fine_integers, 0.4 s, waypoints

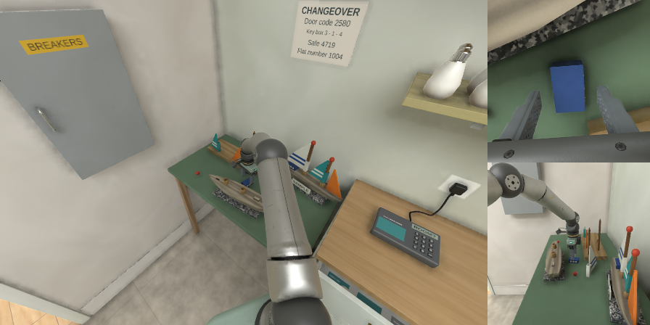R 697 -130 849, 0 0 -100, 94 35 0, 60. Head -19 41. Camera 12 123 1607, 71 -24 -66, -32 -95 0
69750,-12989,84919,-17890,-25817,16,6012,-3245,7202

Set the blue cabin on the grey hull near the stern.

69702,-12990,81599,-18005,-25733,18,6012,-3263,7204
